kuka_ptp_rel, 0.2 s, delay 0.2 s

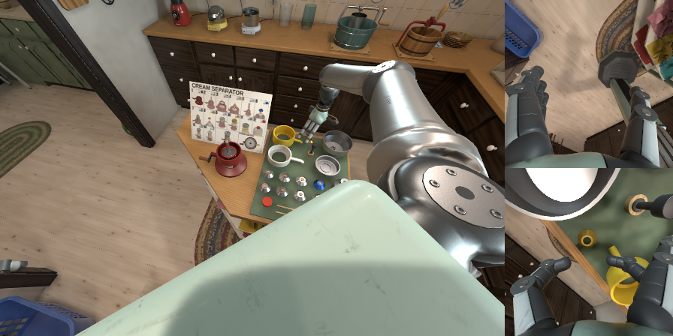R joints 86 54 -125 44 -59 25 -20, 533 -631 85, -1 0 -100, -30 95 0, 50, tips 0 -35 131, 23 101 130, 0 32 132, -23 102 129. L joints 5 139 -14 131 -51 32 -137, 348 437 365, 0 0 -100, 0 -100 0, 126, tips 0 76 145, 23 -74 147, 0 -74 147, -23 -74 147. Torso joints 827. Base. Head -29 57. Camera 115 -34 740, 47 -26 -84, -48 -88 0

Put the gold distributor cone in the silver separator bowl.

R: PTP_REL {A1 -0.20, A2 -0.20, A3 -0.15, A4 -0.42, A5 0.17, A6 0.32, A7 -0.03}
R: GRIP(50.5)
